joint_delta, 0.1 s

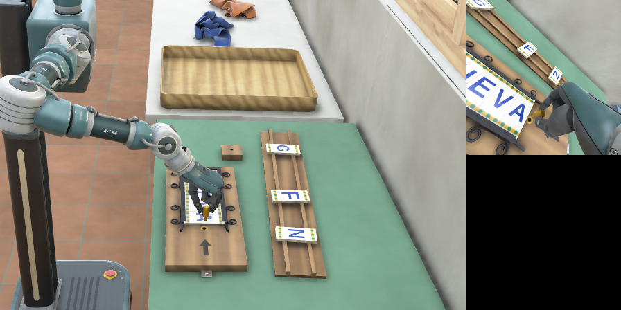R joints 56 104 -75 115 77 -34 18, 414 -444 80, 1 -2 -100, 100 3 1, 3, tips 16 35 124, 16 62 125, 7 45 62, -10 43 56, -22 41 51. Torso joints 692. Base. Camera 312 -1788 1029, 10 86 -51, 99 -8 6

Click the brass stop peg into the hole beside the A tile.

R499500498499499503500497t502518494i503481493m500500500r500499500l501500500 B500500500
